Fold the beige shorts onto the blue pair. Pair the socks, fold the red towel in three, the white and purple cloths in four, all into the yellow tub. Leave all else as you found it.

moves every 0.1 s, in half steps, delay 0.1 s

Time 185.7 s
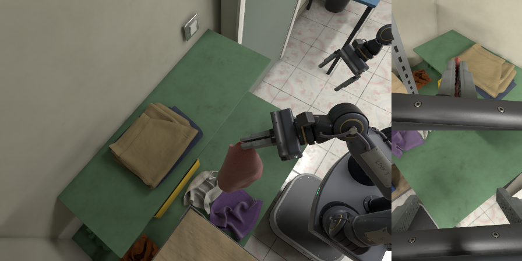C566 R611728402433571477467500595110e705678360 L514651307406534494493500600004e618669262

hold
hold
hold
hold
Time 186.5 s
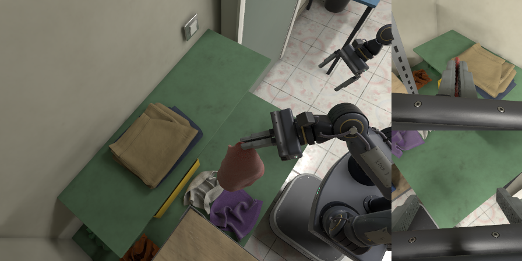C566 R611728402433571477467500595110e705678360 L514651307406534494493500600004e618669262

hold
hold
hold
hold
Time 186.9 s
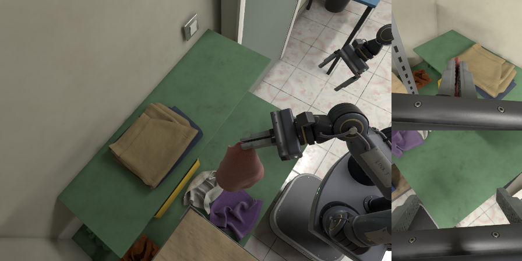C566 R611728402433571477467500595110e705678360 L514651307406534494493500600004e618669262

hold
hold
hold
hold
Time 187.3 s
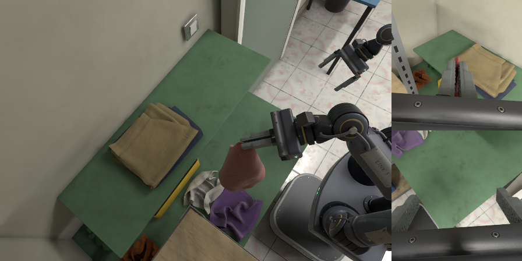C566 R611728402433571477467500595110e705678360 L514651307406534494493500600004e618669262

hold
hold
hold
hold
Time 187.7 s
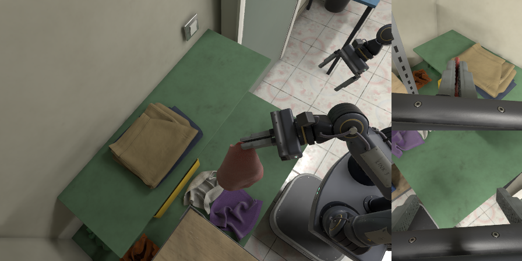C566 R611728402433571477467500595110e705678360 L514651307406534494493500600004e618669262

hold
hold
hold
hold
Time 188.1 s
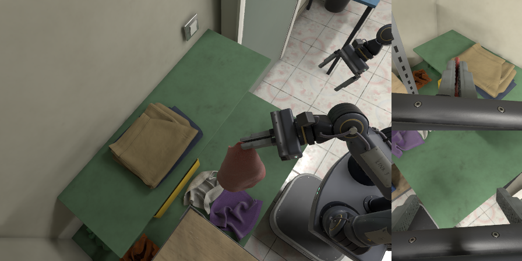C566 R611728402433571477467500595110e705678360 L514651307406534494493500600004e618669262

hold
hold
hold
hold
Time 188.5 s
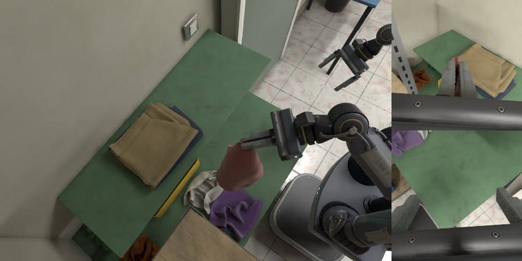C566 R611728402433571477467500595110e705678360 L514651307406534494493500600004e618669262

hold
hold
hold
hold
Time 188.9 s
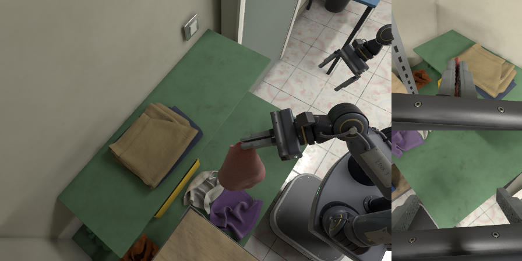C566 R611728402433571477467500595110e705678360 L514651307406534494493500600004e618669262

hold
hold
hold
hold
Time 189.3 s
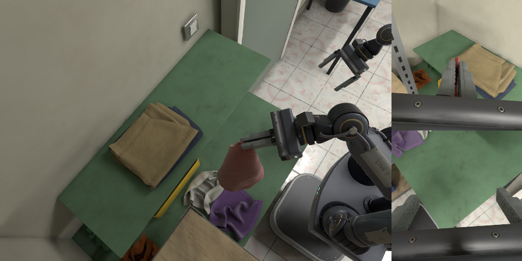C566 R611728402433571477467500595110e705678360 L514651307406534494493500600004e618669262

hold
hold
hold
R500500494500500500497 L503502501503496497500
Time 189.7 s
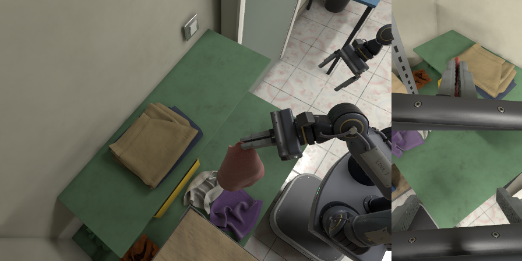C566 R611728402433571477467500595110e705678360 L514651307406534494493500600004e618669262

R497502490501500502492 L502506506506494494500
R494504487499500503500 L504512511508490493500
R493506484499500504487 L503514516511488490500
R492506482499500504500 L504518520513486489500
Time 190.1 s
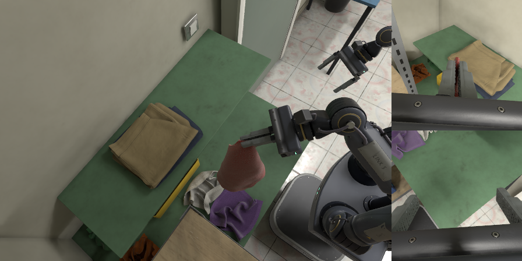C566 R610729401432570477468500595108e706679360 L515653309408539491488496599004e617670266

R490506482499500504493 L506518517515486489500
R489506480497500505500 L506518517516488491500
R489508478497500505495 L506520517516488491500
R489508478499500504500 L506522519516486491500
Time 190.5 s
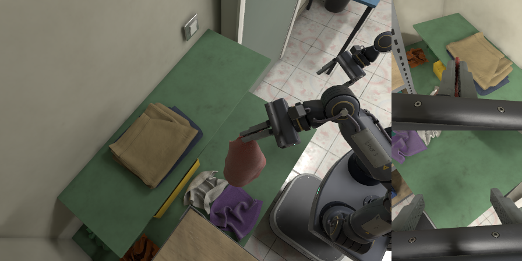C566 R608730397430567476468500595089e707679360 L515658314413547487478486597004e615671275

R489508478499500504496 L506522519516486491500
R489508478497500505500 L506520519516488493500
R488508477497500505496 L507520516518488492500
R488508477499500504500 L507522516518488492500
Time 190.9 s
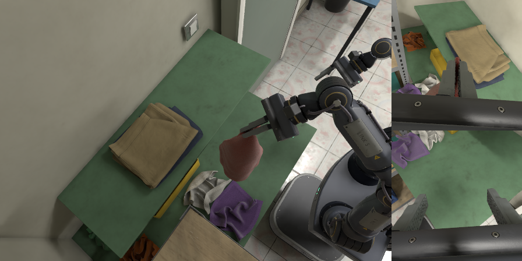C566 R605732393427564475468500595080e708680360 L516662319417554485468477592004e613673281

R488508475499500504496 L508524518519488494500
R486508475498500507500 L508524518518488496500
R486508475498498507497 L508524518518490496500
R488510475497500505500 L508524518520490496500
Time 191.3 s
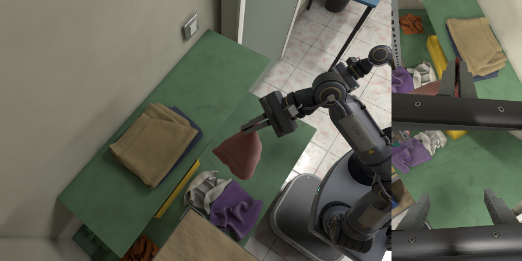C566 R602735388425560474467500595073e709680360 L518668323421559485459467585004e612674285

R485510473497500505497 L508526518520490496500
R484510471498500507500 L508528518520490498500
R484512471498500507497 L508526518519490500500
R484512470498500507500 L508528518519488500500
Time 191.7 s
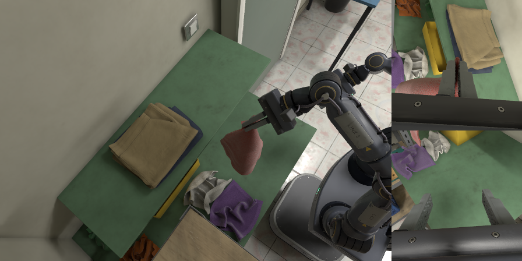C566 R599737384423557473467500595070e709680361 L519673328423563488453457577004e613674287

R484510470498500507497 L508530518521490499500
R481512468498500507500 L509532520521490499500
R481512468498500507497 L509530520520490502500
R481512468498500507500 L509532520520490504500
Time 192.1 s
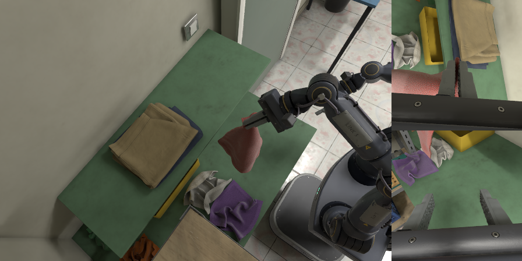C566 R594740377419552472467500594061e708680362 L521681333424565491447446565004e616675287

R481512468499500509500 L510532518520492504500
R484508471498500507500 L508526512516492503500
R489506478499500504500 L505518509511494503500
hold
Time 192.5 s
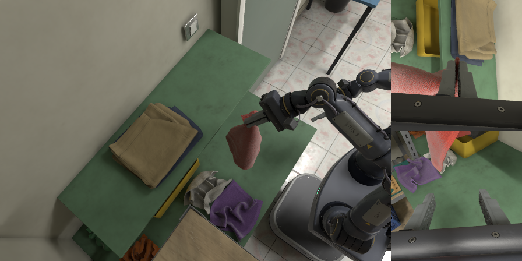C566 R590743371417548471467500595061e705680364 L522687337423563495445437554004e620675288

hold
R501498497 L501498497
hold
hold
